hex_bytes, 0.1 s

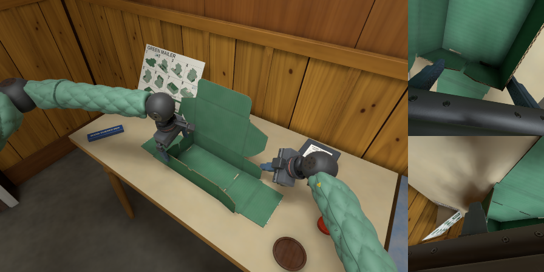R 193 639 514, -50 66 55, -30 47 -83, 0. L -118 623 605, 11 98 16, -53 19 -82, 110. Base. Camera 697, -2 69 73, 100 2 0

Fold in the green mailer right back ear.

7AB87180186E8B66D6FFF8058047FB800800800000800800800
